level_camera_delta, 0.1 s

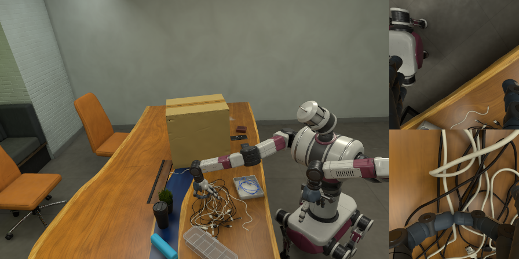R -34 1120 1238, 14 99 0, 99 -14 -1, 0, tips 0 -9 129, 23 79 145, 0 6 132, -23 88 141. L 468 948 917, 1 100 0, -78 1 -63, 126, tips 0 76 145, 23 -74 147, 0 -74 147, -23 -74 147. Camera 1915, -4 46 89, 100 8 0

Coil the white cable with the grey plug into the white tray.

R500495500499500500500t500508495i500498500m500486491r500497502 L500500500
